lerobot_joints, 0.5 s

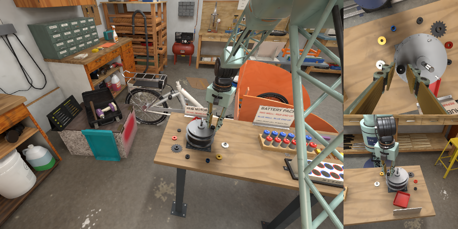R joints -19 38 100 0 43 -146, 770 260 147, 0 0 -100, 25 97 0, 35. Torso joints 148. Base. Camera 61 241 732, 74 29 -60, 36 -93 0
{"j1.pos": -19.3, "j2.pos": 37.9, "j3.pos": 99.6, "j4.pos": 0.2, "j5.pos": 42.6, "j6.pos": -146.3, "grip.pos": 20, "t1.pos": 148.3, "forward.pos": 0.0, "left.pos": 0.0, "turn_left.pos": 0.0}

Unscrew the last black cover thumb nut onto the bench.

{"j1.pos": -19.3, "j2.pos": 37.8, "j3.pos": 99.7, "j4.pos": 0.1, "j5.pos": 42.5, "j6.pos": -103.2, "grip.pos": 20, "t1.pos": 148.3, "forward.pos": 0.0, "left.pos": 0.1, "turn_left.pos": 0.0}
